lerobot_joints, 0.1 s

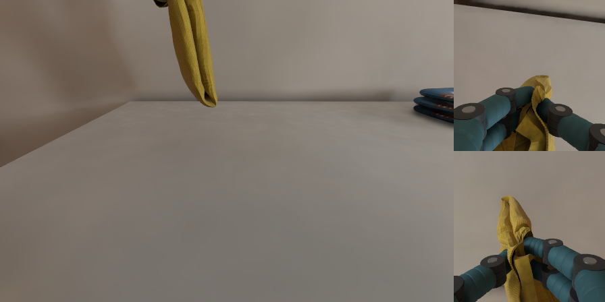R joints 144 35 -86 85 111 -86 -13, 480 71 1047, 18 1 -98, -7 100 0, 2, tips 0 -18 145, 12 2 146, -12 1 146. L joints 126 47 -71 76 -90 96 -29, 617 82 1047, 27 3 -96, 7 -100 -1, 0, tips 0 13 144, 12 -2 146, -12 -5 145. Torso joints 395. Base. Head 0 29. Camera 188 0 947, 88 0 -48, 0 -100 0
{"right_j1.pos": 143.9, "right_j2.pos": 34.5, "right_j3.pos": -86.4, "right_j4.pos": 85.4, "right_j5.pos": 110.9, "right_j6.pos": -86.0, "right_j7.pos": -13.3, "right_grip.pos": 2, "right_thumb_x.pos": 0.0, "right_thumb_y.pos": -18.1, "right_thumb_z.pos": 144.9, "right_index_x.pos": 11.5, "right_index_y.pos": 2.0, "right_index_z.pos": 145.7, "right_middle_x.pos": -11.5, "right_middle_y.pos": 0.8, "right_middle_z.pos": 146.0, "left_j1.pos": 126.4, "left_j2.pos": 46.9, "left_j3.pos": -71.4, "left_j4.pos": 76.0, "left_j5.pos": -90.4, "left_j6.pos": 96.1, "left_j7.pos": -28.9, "left_grip.pos": 0, "left_thumb_x.pos": 0.0, "left_thumb_y.pos": 12.6, "left_thumb_z.pos": 144.2, "left_index_x.pos": 11.5, "left_index_y.pos": -1.9, "left_index_z.pos": 145.6, "left_middle_x.pos": -11.5, "left_middle_y.pos": -4.8, "left_middle_z.pos": 145.1, "t1.pos": 394.8, "forward.pos": 0.0, "left.pos": 0.0, "turn_left.pos": 0.0, "pan.pos": 0.0, "tilt.pos": 28.6}

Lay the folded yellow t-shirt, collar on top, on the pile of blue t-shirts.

{"right_j1.pos": 143.7, "right_j2.pos": 33.9, "right_j3.pos": -86.3, "right_j4.pos": 82.1, "right_j5.pos": 109.8, "right_j6.pos": -86.7, "right_j7.pos": -16.2, "right_grip.pos": 0, "right_thumb_x.pos": 0.0, "right_thumb_y.pos": -2.3, "right_thumb_z.pos": 138.8, "right_index_x.pos": 11.5, "right_index_y.pos": -8.9, "right_index_z.pos": 140.5, "right_middle_x.pos": -11.5, "right_middle_y.pos": -10.8, "right_middle_z.pos": 140.1, "left_j1.pos": 127.0, "left_j2.pos": 45.6, "left_j3.pos": -71.6, "left_j4.pos": 72.0, "left_j5.pos": -91.4, "left_j6.pos": 95.6, "left_j7.pos": -31.6, "left_grip.pos": 0, "left_thumb_x.pos": 0.0, "left_thumb_y.pos": -1.7, "left_thumb_z.pos": 137.4, "left_index_x.pos": 11.5, "left_index_y.pos": 8.0, "left_index_z.pos": 140.7, "left_middle_x.pos": -11.5, "left_middle_y.pos": 3.8, "left_middle_z.pos": 140.3, "t1.pos": 394.7, "forward.pos": 0.0, "left.pos": 0.0, "turn_left.pos": 0.0, "pan.pos": 0.0, "tilt.pos": 28.5}
